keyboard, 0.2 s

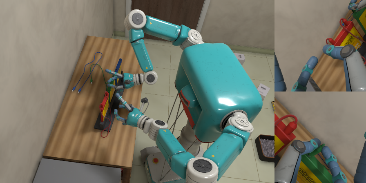R -81 987 842, -97 24 -3, -3 0 100, 6, tips 0 -9 124, 96 0 109, 0 11 124, -96 0 108. L -26 930 644, -77 21 60, 62 -1 79, 16, tips 0 15 123, 96 0 108, 0 -15 123, -96 0 108. Base. Camera 1196, 5 78 63, 100 -6 0

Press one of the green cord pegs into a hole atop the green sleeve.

R> d1 x6 thumb 0 7 -5 index -2 0 2 middle 0 -12 -8 ring 4 0 3
